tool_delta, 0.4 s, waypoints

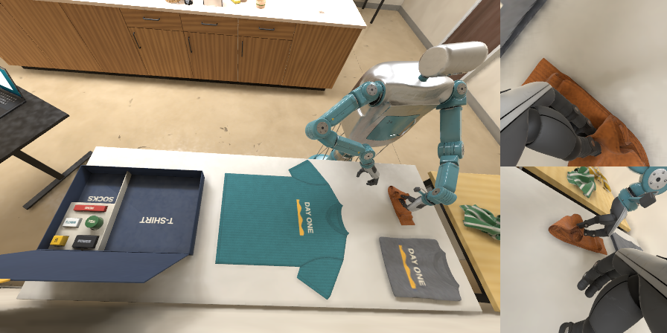R 716 952 483, 0 100 0, 80 0 -59, 49, tips 15 15 124, 21 79 125, 4 78 125. L 953 1008 388, 7 72 69, 8 -70 71, 2, tips 15 -35 126, 21 -53 126, 7 -51 127. Base. Camera 1049, 5 87 49, 100 -6 0

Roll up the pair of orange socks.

R500500500t500500500i500501500m500500500 L500497501500500500516t500507498i500486500m497487498 B500500500
